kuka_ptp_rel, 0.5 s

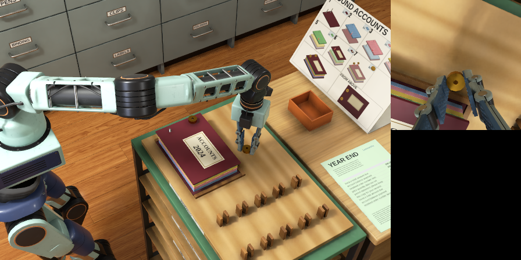R joints 54 73 61 69 117 -71 -30, 600 -256 77, 0 0 -100, 59 -81 0, 26. Torso joints 395. Base. Camera -63 -1075 1285, 34 58 -74, 86 -51 0

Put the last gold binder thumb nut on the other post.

PTP_REL {A1 6.81, A2 -6.98, A3 6.53, A4 17.05, A5 -0.27, A6 -0.78, A7 -17.90}
GRIP(0.0)
